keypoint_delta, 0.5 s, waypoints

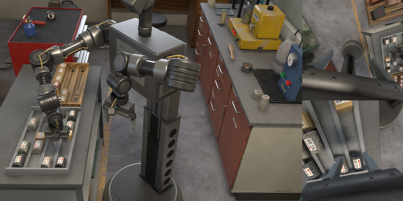R -398 1204 1162, 1 100 0, 100 -1 4, 59. L -81 886 987, 0 100 0, -88 0 48, 110. Base. Camera 2128, 3 61 79, 100 -5 0

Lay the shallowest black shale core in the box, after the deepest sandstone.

R510514449500500499500500499 L500500500 B500500500
